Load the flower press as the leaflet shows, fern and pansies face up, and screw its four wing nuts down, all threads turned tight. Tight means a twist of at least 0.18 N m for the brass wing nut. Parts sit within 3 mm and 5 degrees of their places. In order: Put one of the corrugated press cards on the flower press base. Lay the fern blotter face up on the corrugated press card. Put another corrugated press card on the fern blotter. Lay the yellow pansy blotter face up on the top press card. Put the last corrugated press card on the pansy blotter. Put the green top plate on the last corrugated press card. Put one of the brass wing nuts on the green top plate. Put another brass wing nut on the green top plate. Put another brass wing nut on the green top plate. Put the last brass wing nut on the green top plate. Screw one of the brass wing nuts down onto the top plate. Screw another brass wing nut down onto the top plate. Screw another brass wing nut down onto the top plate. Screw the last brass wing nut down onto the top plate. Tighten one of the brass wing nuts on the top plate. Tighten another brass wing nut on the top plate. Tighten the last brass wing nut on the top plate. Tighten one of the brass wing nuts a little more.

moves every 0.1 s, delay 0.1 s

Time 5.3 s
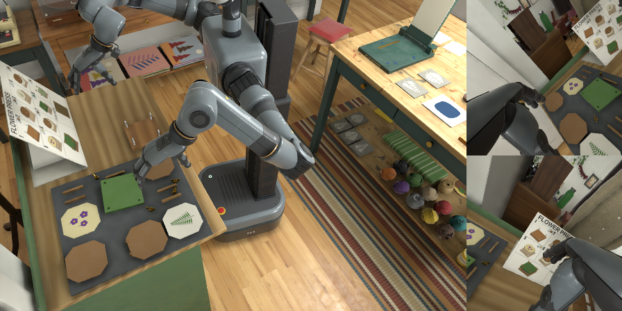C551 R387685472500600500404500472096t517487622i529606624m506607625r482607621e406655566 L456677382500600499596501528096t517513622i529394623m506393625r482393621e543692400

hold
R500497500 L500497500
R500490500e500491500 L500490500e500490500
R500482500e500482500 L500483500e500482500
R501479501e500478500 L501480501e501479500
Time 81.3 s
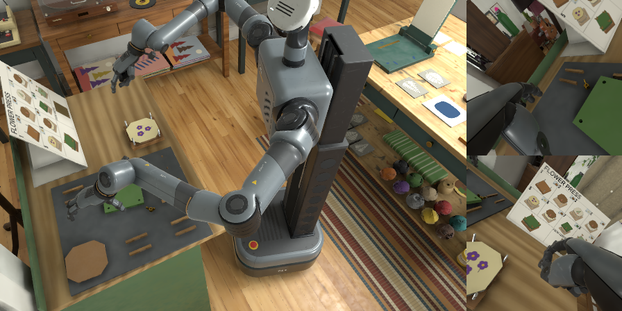C551 R399722517500600500408500460000t535577594i530610620m506540565r487537560e492668584 L395735382499600495600501503096t517526616i530381616m506380617r481381614e504682352

L490500434499480501500
L491503442499482501500e495500503
L494508454499485500500e495500504
L496512471500490500500
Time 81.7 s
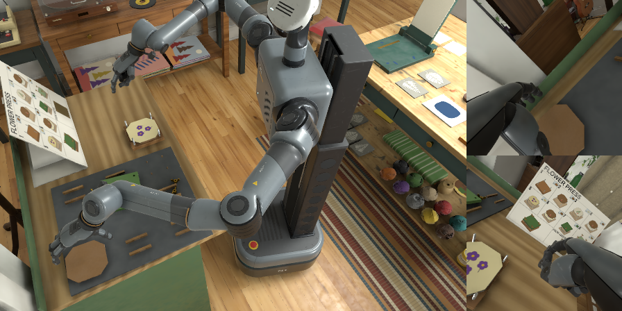C551 R399722517500600500408500460000t535577594i530610620m506540565r487537560e492668584 L391736355501600495595501533096t517526616i530381616m506380617r481381614e504683352

L498516487
R500499501 L499513497
L500508500
hold
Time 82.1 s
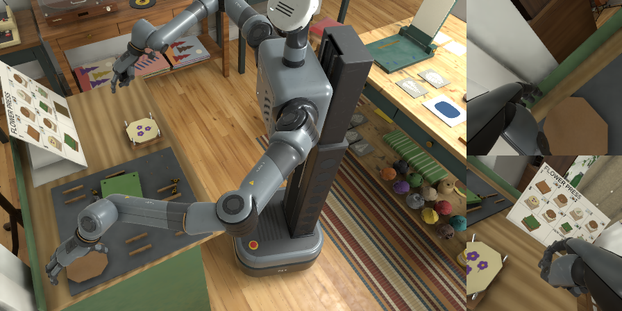C551 R399722517500600500408500460000t535577594i530610620m506540565r487537560e492668584 L390742347501600495591501541096t517526616i530381616m506380617r481381614e502685354

hold
hold
L498509508
L496519515
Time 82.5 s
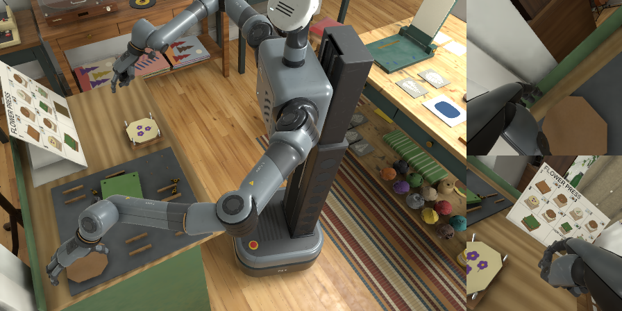C551 R399722518500600500408500460000t535577594i530610620m506540565r487537560e492668584 L389743347501600495591501541096t517526616i530381616m506380617r481381614e502685354

L496523515
L497520510
L499516505
L500511501
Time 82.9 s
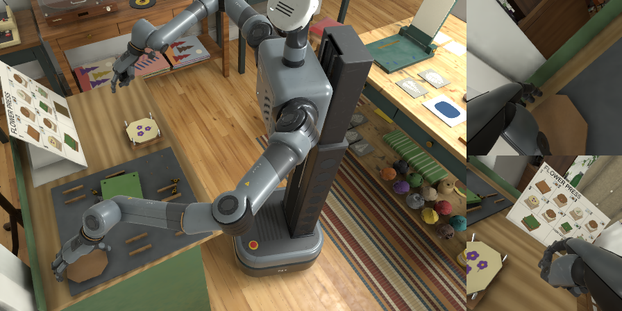C551 R399722518500600500408500460000t535577594i530610620m506540565r487537560e492668584 L388752352501600495591501541096t517526616i530381616m506380617r481381614e500690356

L500506500
hold
hold
hold
Lt500495502i499505504m500505504r500504503
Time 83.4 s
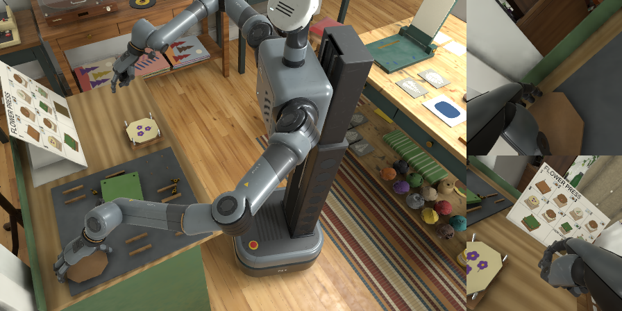C551 R399722518500600500408500460000t535577594i530610620m506540565r487537560e492668584 L388754353501600495591501541096t517526616i530381616m506380617r481381614e499691357

L500499500
Lt500495502i499506504m500505504r500505503
Lt500497501i499506503m500505503r501505503
Lt500497501m500504502
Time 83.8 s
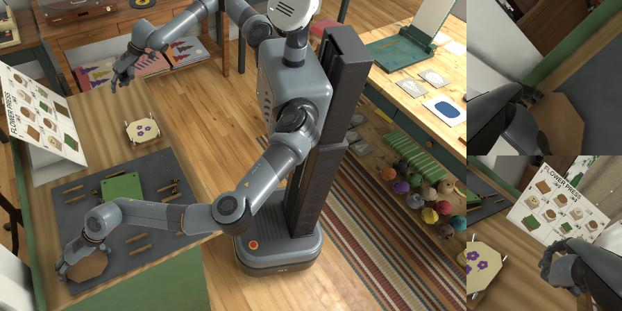C551 R399722517500600500408500460000t535577594i530610620m506540565r487537560e492668584 L388754352501600495591501541096t517521618i530387620m506385621r481385617e499691357

Li500502501r500503502
Lt500499500i500503501r501506503
Lm500501500
Lt500497501i500505502m500503501r501507502
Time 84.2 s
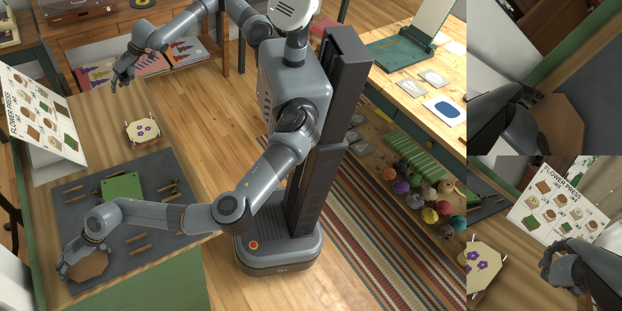C551 R399722518500600500408500460000t535577594i530610620m506540565r487537560e492668584 L388754353501600495591501541096t517521617i530389621m506388622r482391620e499691357

Lt500496501m500503501r500499500
Lr500499500
hold
L500497500
L500491500t499497501r500502500
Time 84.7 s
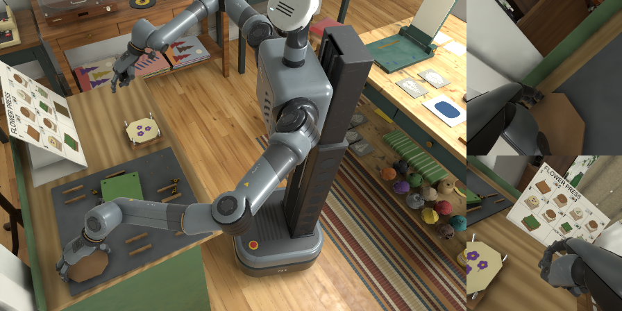C551 R399722518500600500408500460000t535577594i530610620m506540565r487537560e492668584 L388754353501600495591501541096t518520617i530389621m506389623r482390620e499691357

L500482500
L500473500
L502468509500503499500r500499500
L504468522500507499500e504483494
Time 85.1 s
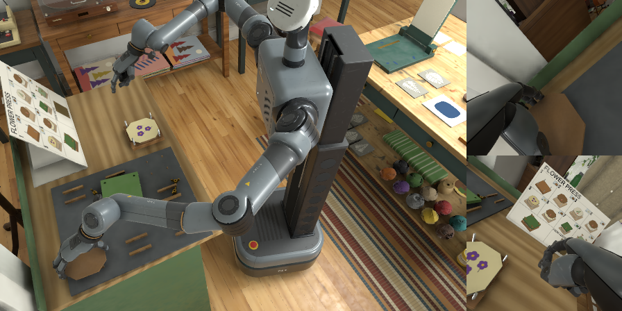C551 R399722517500600500408500460000t535577594i530610620m506540565r487537560e492668584 L388747353501600495591501541096t517520617i530389621m506389623r482391620e500688356

L506477539500512500500
L509490551500517500500r500501500
L510498558500519500500
L510500560501519500500
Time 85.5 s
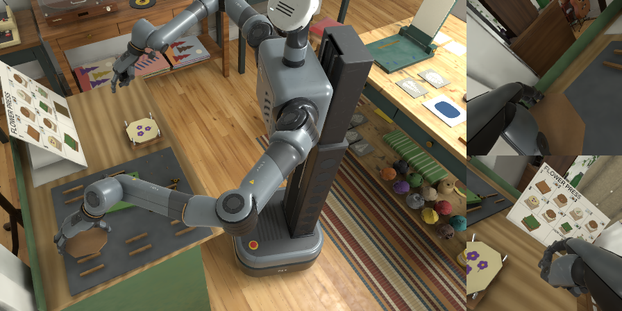C551 R399722518500600500408500460000t535577594i530610620m506540565r487537560e492668584 L390737368500600495597501525096t517520617i530389621m506389623r482390620e502684353

L510500560501519499500e496499503
L511500560500520499500e493499505
L510500560500520500500e491502507
L510500561501520500500e489503509
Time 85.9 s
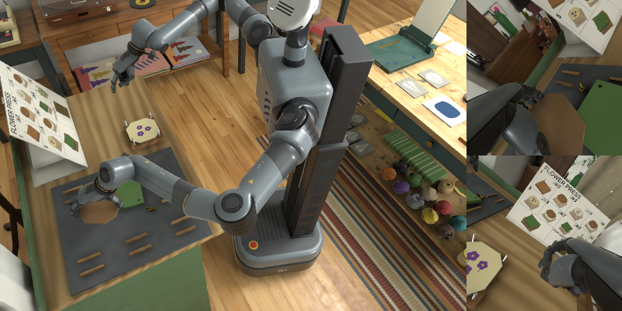C551 R399722518500600500408500460000t535577594i530610620m506540565r487537560e492668584 L395737393499600494600500496096t517520617i530389621m506389623r482390619e501684354

L510500560501519500500e487503511
L510500560501519500500e484503514
L511500560501519500500e484503515
L510499560500520500500
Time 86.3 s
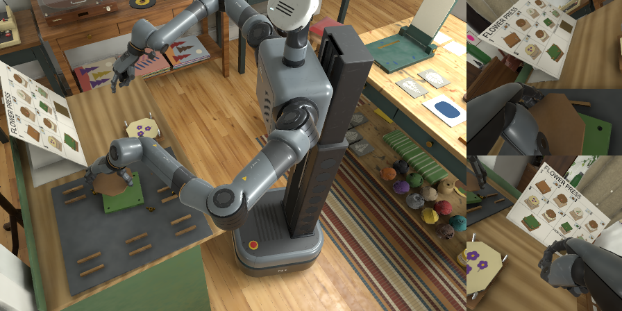C551 R399722517500600500408500460000t535577594i530610620m506540565r487537560e492668584 L399738419498600495595501468096t517520617i530389621m506389623r482390619e495685359

L510499559500520500500
L510499559500519500500
L511500559501519500500
L510500559501519500500e480501529
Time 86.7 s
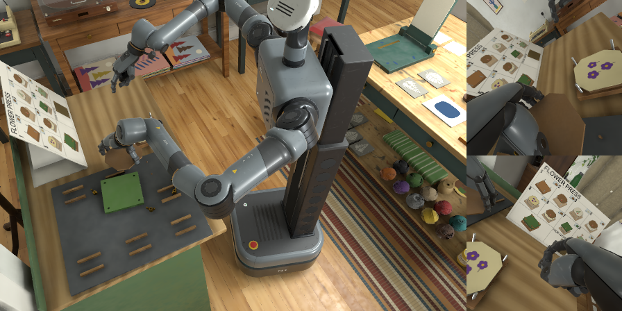C551 R399722518500600500408500460000t535577594i530610620m506540565r487537560e492668584 L403737442497600496583500444096t517520617i530389621m506389623r482390619e487687368

L510500560500519500500t501497501i500503501e480498532
L510499560500520500500e480498536
L509500553501518500500e484501534
L507501542501515500500e489501528
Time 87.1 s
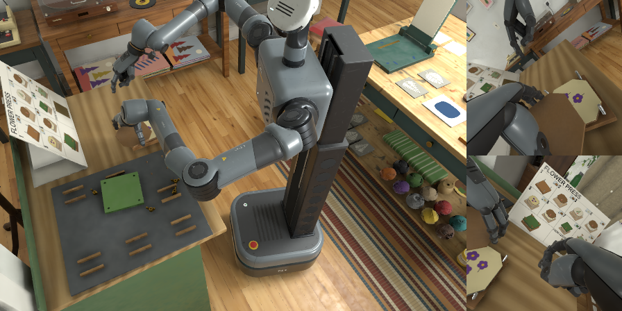C551 R399722518500600500408500460000t535577594i530610620m506540565r487537560e492668584 L408737471496600497561500421096t518520618i530389621m506389623r482390619e479687382

L506504528500511500500
L504508517
L502508509
L500505503t499497501
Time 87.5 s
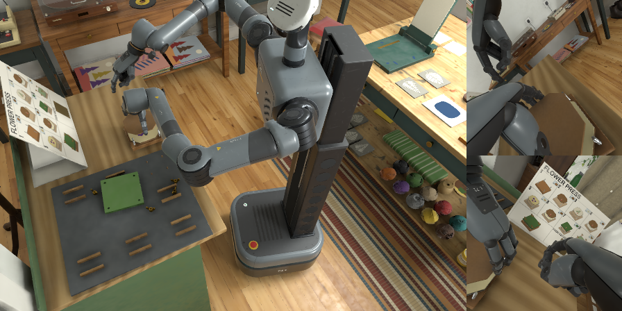C551 R399722518500600500408500460000t535577594i530610620m506540565r487537560e492668584 L410739485496600497547500412096t518520618i530389621m506389623r482390619e475688392

L500501501501500501500
hold
hold
L500508500
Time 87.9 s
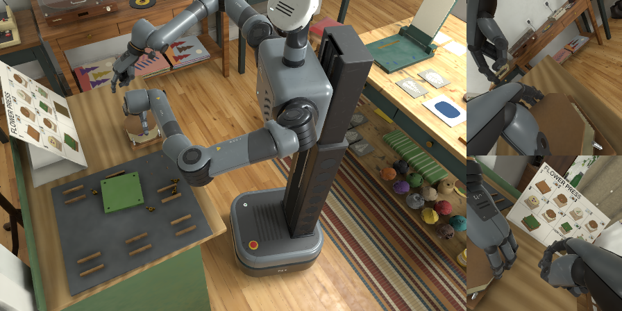C551 R399722518500600500408500460000t535577594i530610620m506540565r487537560e492668584 L410741486495600498547501412096t517520618i530389621m506389623r482390619e475689392

L499516500
L499519500
L499518500
L500515500
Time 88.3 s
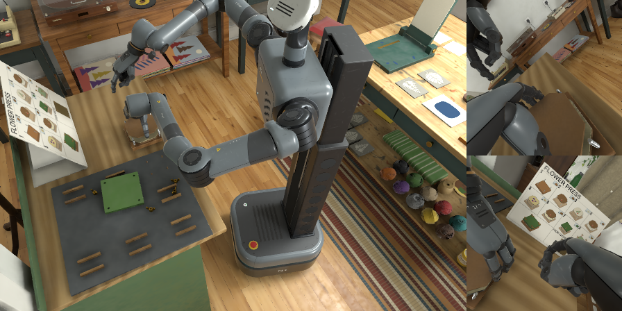C551 R399722518500600500408500460000t535577594i530610620m506540565r487537560e492668584 L410746486495600498547501412096t517520618i530389621m506389623r482390619e476691393

L501510500
L501505500
hold
hold
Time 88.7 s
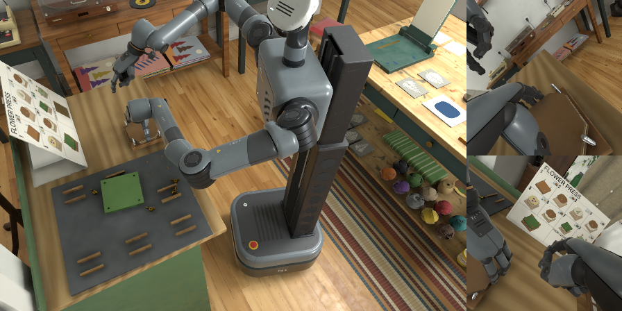C551 R399722518500600500408500460000t535577594i530610620m506540565r487537560e492668584 L410750486495600498547501412096t517520618i530389621m506389623r482390619e476694394

Li500503501m500502500
Lt500499500i500501500m500501500
Lt500501500i500499500m500499500r500499500
Lt500502499i500499499m500499499r500498499
Lt500503500i500498499m500498499r500497498
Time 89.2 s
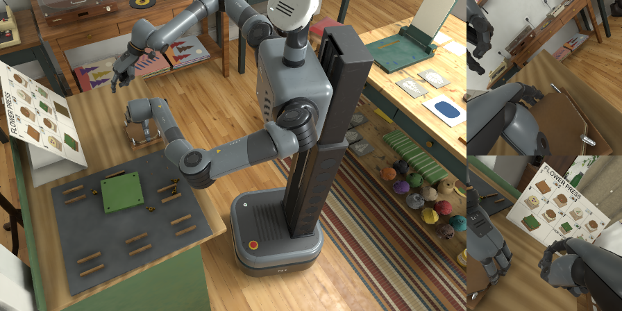C551 R399722518500600500408500460000t535577594i530610620m506540565r487537560e492668584 L410751486495600498547501412096t517520617i530388620m506388623r482390619e476694394

Lt500503499i500498498m500497498r500497498
Lt500506498i501493496m500494496r499493496
Lt500504498i501495496m500493495r499493496
Lt500501499m500495496
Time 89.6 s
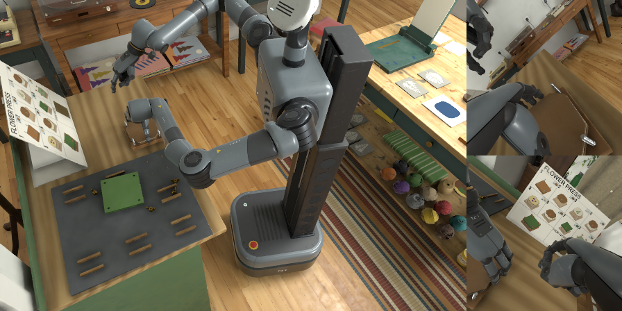C551 R399722518500600500408500460000t535577594i530610620m506540565r487537560e492668584 L410751486495600498547501412096t517523617i530386619m506386621r481387618e476694394

Lm500498498
Lr500499499
Lt500502499
L500499500
L500493500
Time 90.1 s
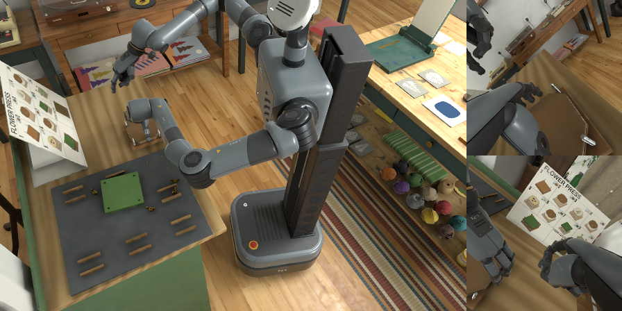C551 R399722518500600500408500460000t535577594i530610620m506540565r487537560e492668584 L410751486495600498547501412096t517524617i530382615m506380617r481380613e476694394

L500486500
L500477500
L500470500
L500469500e497482497
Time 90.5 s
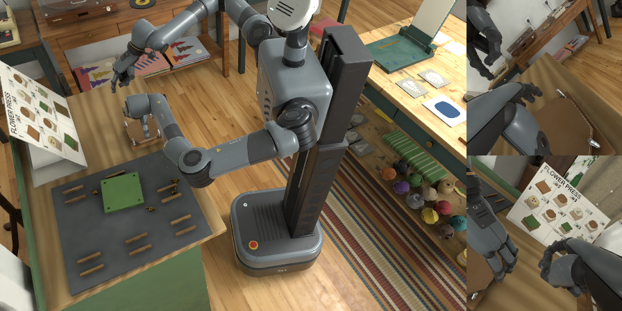C551 R399722518500600500408500460000t535577594i530610620m506540565r487537560e492668584 L410743486495600498547501412096t517524617i530382615m506380617r481380613e476691393

L500473499
L500484500
L500495500500500499500
L500500500
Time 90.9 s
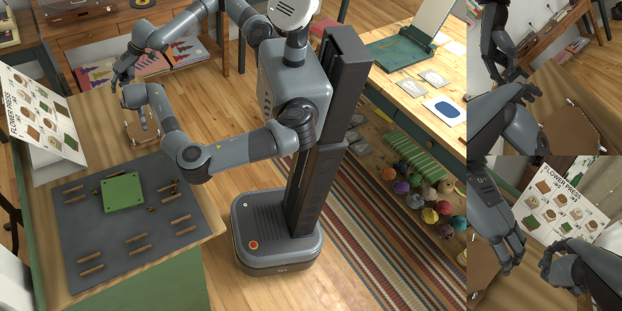C551 R399722518500600500408500460000t535577594i530610620m506540565r487537560e492668584 L410734486495600498547501412096t517524617i530382615m506380617r481380613e475685392

hold
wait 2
Lt499502499i500500501m500501501
Lt499499501i499503503m500515502r501508503
Lt499494503i499508506m500552494r504541503
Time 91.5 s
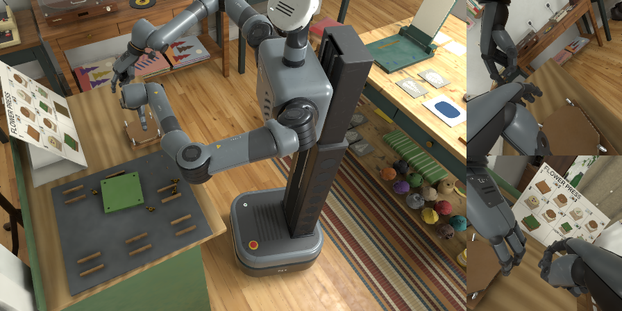C551 R399722518500600500408500460000t535577594i530610620m506540565r487537560e492668584 L410734486495600498547501412096t517524616i530381615m506380617r481380613e475685392

Lt500490505i499512507m500569472r506573479
Lt500490505i499511506m500557458r505568454
hold
Lm500507485
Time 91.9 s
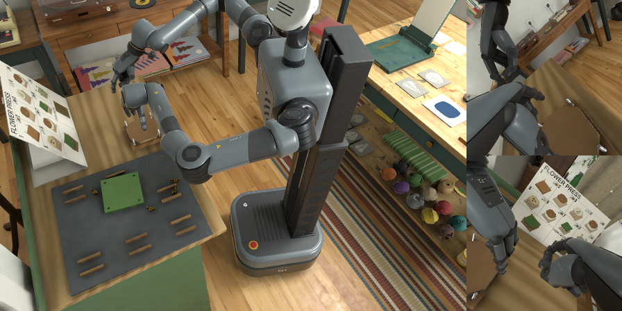C551 R399722518500600500408500460000t535577594i530610620m506540565r487537560e492668584 L410734486495600498547501412080t517517620i529392622m506448594r487450597e475685392

Lm500502493
Lr500500495
Rt500498502 Lm500501497r500500495
Rt499485515i500499501m500501501
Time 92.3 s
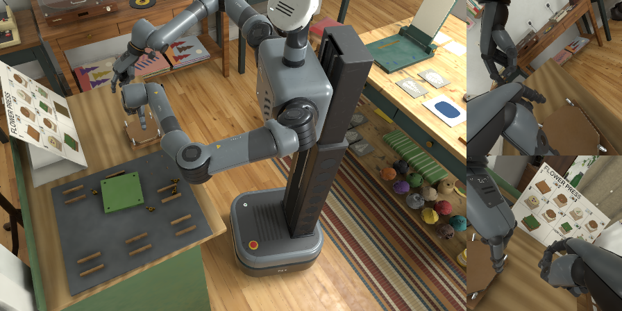C551 R399722518500600500408500460000t535577594i530610620m506540565r487537560e492668584 L410734486495600498547501412071t517513622i529396624m506456576r487460570e475685392

Rt493453530i500497502m500502505r500501502
Rt488426528i500496503m500502507r500501504
Rt485427514m500501506r500501505
Rt487450500m500502505r500501504
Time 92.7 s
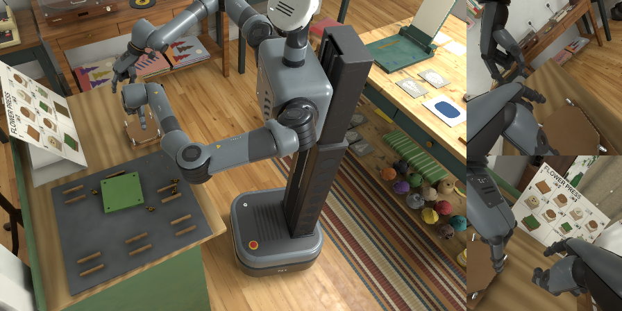C551 R399722518500600500408500460019t530539623i529608622m506541569r487538561e492668584 L410734486495600498547501412070t517513622i529396624m506456575r487460567e475685392

Rt492474495i500498501m500502504r500502504
hold
hold
hold
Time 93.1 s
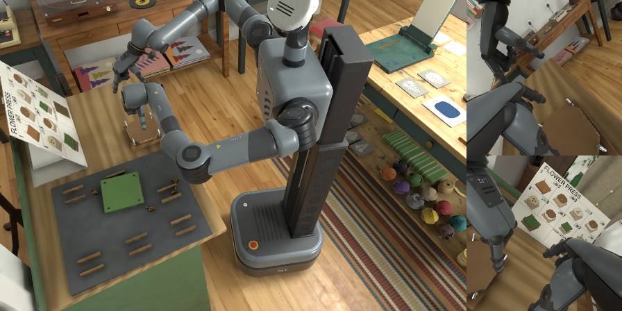C551 R399722518500600500408500460069t518488622i529606624m506543575r487540566e492668584 L410734486495600498547501412070t517513622i529396624m506456575r487460567e475685392

hold
hold
R500501493499501500500t500509502i500498501 L500500491501496499500t500497501i500503501
R500502485498501499500t499515502i499492501 L500500481502492498500t500492502i499508501
R500503476497502498500t500514501i499489501 L500500468503486497500t500489502i499511501
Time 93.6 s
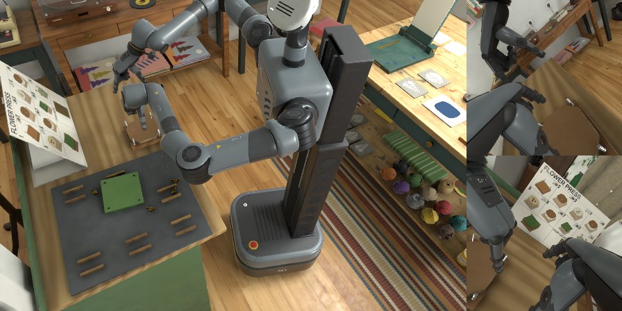C551 R399722517500600499408499461069t517488622i529605624m506544575r487540567e492668583 L410734485496600499549501413070t517513622i529397624m506456575r487460567e475686391

R499504467496502498500t500505500i499488500 L500500457504481496500t500490501i499511500
R498506457495503498500t500504499i500496500 L500500447504476495500t500496501i500503500
R498508451494504497500i500495499 L500500442505474495500t500490501i500507501m500500499r500499499
R498508448494504497500t500507499i500496500m500500499r500500499 L500500440506472494500t500500499i500500499m500499500r500499500e527501461
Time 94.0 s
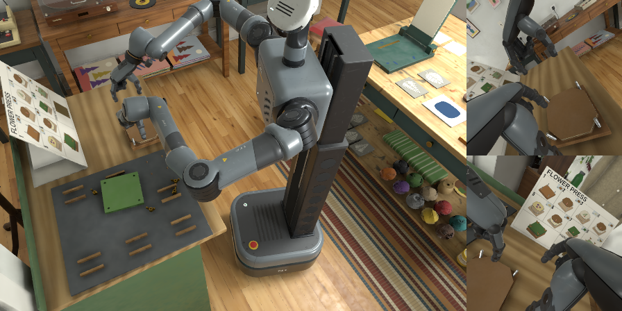C551 R398724503503600493407500464050t517501623i528592625m506544575r487540567e484673579 L410734468501600504570502429052t517501624i528409625m506456575r487460567e481687377

R498508448494504497500t500501500i500498500m500501500r500500499 L500500441506472494500t500499499i500501499m500499500e527497465
R498508448493504498500i500500499m500501500r500500499 L500500440506473495500t500501499i500499499m500500501r500500501
R499508448493504498500t500498500m500500501r500500501e478517472 L501501440506473496500t500494500i500506500m500501500
R499508448493505498500r500500501e479514470 L501501440507472497500t501481500i499519499m500501497r500500498
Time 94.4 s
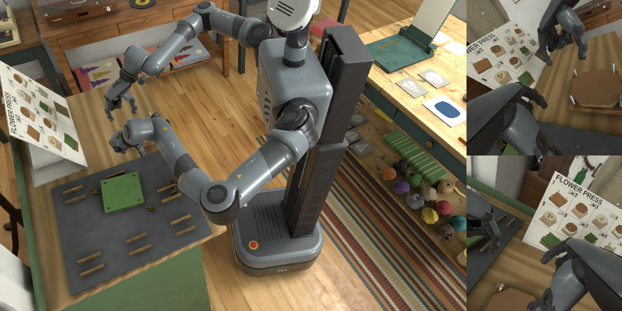C551 R397728480507598484405502470046t517504623i527589625m506544575r487540566e473682568 L410734442505599515593501463050t517499624i527410625m506456575r487459566e494688361

R498508448493505498500m500499500 L502500440507472498500t500498500i500503500m500500499r500501500
R498509448493504498500 L502501440508472499500t500504500i501494500
R499509448493504498500 L502501440508472500500m500500502r500500501
R499511450492504498500 L502501442508473500500
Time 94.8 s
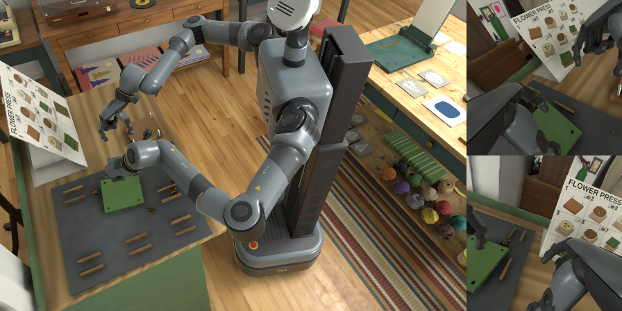C551 R396731458509596473403502476046t517504623i527589624m506544575r487540567e464688554 L410734417499596527600500504039t517492624i527417625m506456574r487460566e509687350

R499514455493504498500e492514469 L502502446507474500500
R499520471496503499500 L501510460505481500500
R499523486498501500500 L500517475503489499500
R500522497 L500520489501495499500e502504500
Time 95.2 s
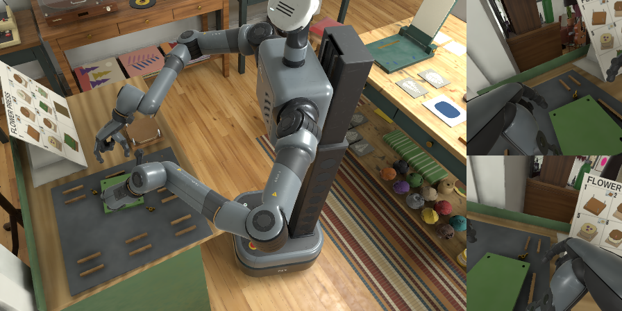C551 R396737439510593465402503481046t517504623i527589624m506543575r487540567e460694540 L411736394487593535592498539047t517497624i527411625m506457575r487460567e520687344

R500515501 L500518498
R500508501 L500510501
hold
L501500500
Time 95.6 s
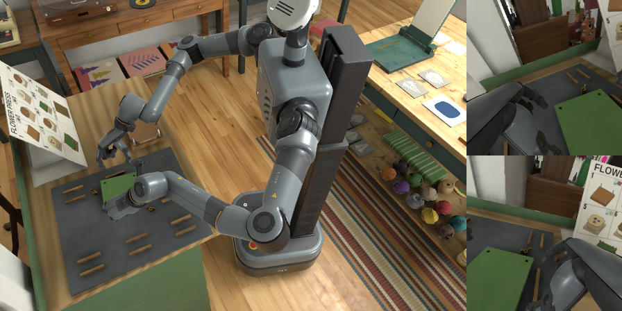C551 R396744438510593464402503481046t517504623i527589624m506543575r487540567e461698539 L410743392487593535590497543047t517497624i527411625m506457575r487460567e521689344

hold
R500500500 L501500500
hold
R502502498503500501500 L500506499502500501500
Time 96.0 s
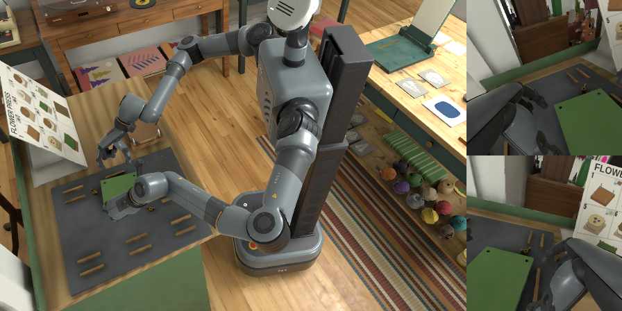C551 R396745438510593464402503481046t517504623i527589624m506543575r487540567e461698539 L411743392487593535590497543047t517497624i527411625m506457575r487460567e521689344

R503505496507501503500 L499518500507500503500
R503510494508501504500 L499524501508500504500
R503514494 L500522502
R502514495 L499515504
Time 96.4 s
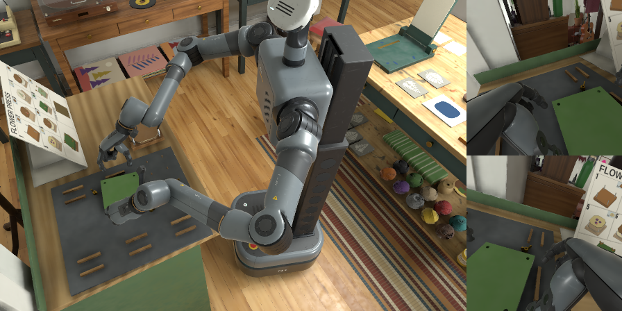C551 R397747437507595471402501482046t517504623i527589624m506543575r487540567e460698536 L410749392484589542590497543047t517497624i527411625m506457575r487460567e523692345

R501510497 L499510506500501500500
R501506497 L499507506
R502505495 L498504506
R502503495
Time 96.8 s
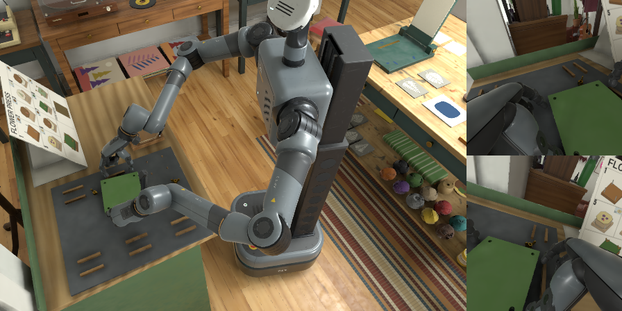C551 R397751435506596472402501482046t517504623i527589624m506543575r487540567e461701534 L410754394484589543591497542047t517497624i527411625m506457575r487460567e522696346

L499501502
Lt500499500
hold
Li500503500
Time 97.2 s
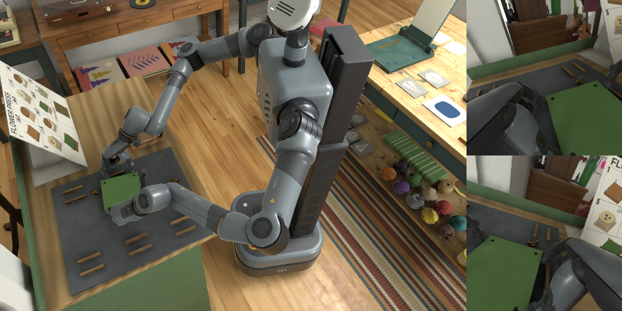C551 R398752434506596472402501482046t516504623i527589624m506543575r487540567e461701533 L409754395484589543591496542047t516498624i527411625m506457575r487460567e521697346

R500501498 L500502502t501494500i500507500m500500497r500500498
R501501497 L499501504t500491500i499509500r500500497
R502500496 L499501506t501492500i500505500m500500497
R502500495t502500500 L498501506t501494500i500501500m500500497r500500497
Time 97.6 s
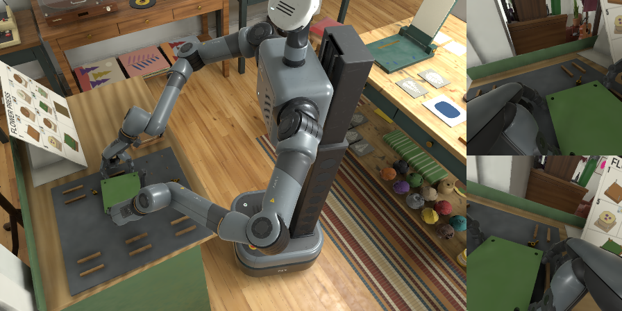C551 R398752434506596472402501482046t515504623i527589624m506543575r487540567e461701533 L409754395484589542591496542043t516496624i527416625m506456573r487460564e521697346

R502501494t503500500 L498502506t501496500i500499500m500500497r500500497
R502501493i500500501 L498502507t501498500m500500497
Rt504500500 Li500498500r500499499
L498501507501501501500t501499500i500498500m500500501r500500501
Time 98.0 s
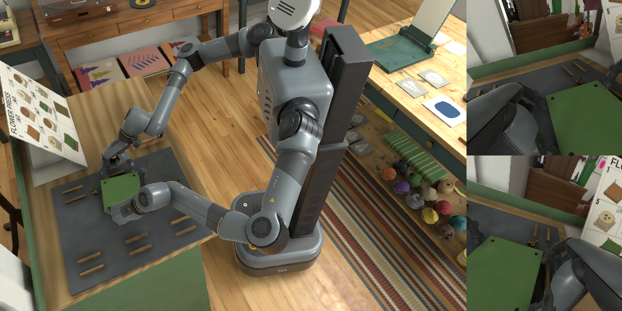C551 R398752434506596473401501483046t515504622i527589624m506543575r487540567e461701532 L409754395484589542590496543043t515495623i527415625m506456569r487460561e521697347

Rt505499500 Li500498500
Rt506499500 Li500498500m500500502r500500502
Lt502500501m500500502r500500502
Li500498500m500500502
Rt507499501i500499500 Li500498500
R503498493 L498499507m500500501r500500501
R503494493 L498495507m500500501
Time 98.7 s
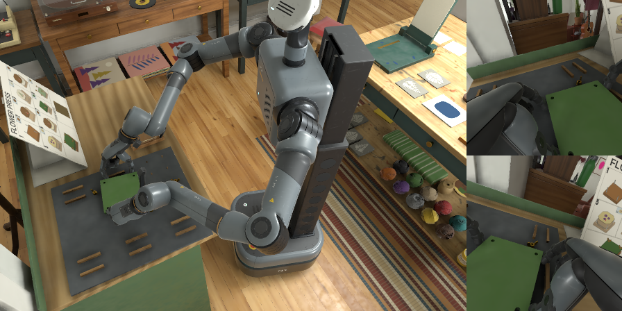C551 R397752434505596473401500483046t515503622i527589624m506543575r487540567e461701532 L409754395484589542590496543044t514495624i527414625m506456572r487459564e520697347

R504487493498499499500t508500500i500500499 L498486507500501501500r500500501
R504480494497499498500 L499475507498501501500
R504473500496498498500 L500466513497501500500
R504468510495498498500 L500460522497501500500i500499500
